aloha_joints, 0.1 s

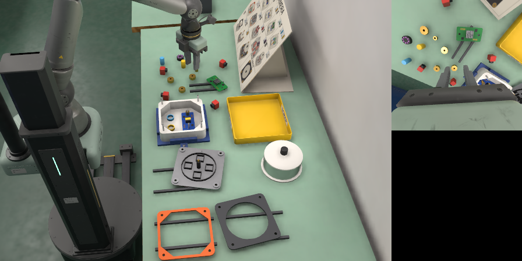R joints 65 17 -13 104 4 60 -26, 153 -458 917, -1 0 -100, -80 -60 0, 32. Torso joints 383. Base. Camera -1079 -398 1912, 67 -3 -74, -8 -100 -3
[1.141, 0.288, -0.221, 1.813, 0.065, 1.050, -0.462, 0.29, 0.383, 0.000, 0.000, 0.000]

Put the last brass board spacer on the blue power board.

[1.105, 0.352, -0.162, 1.738, 0.065, 1.058, -0.573, 0.29, 0.383, 0.000, 0.000, 0.000]
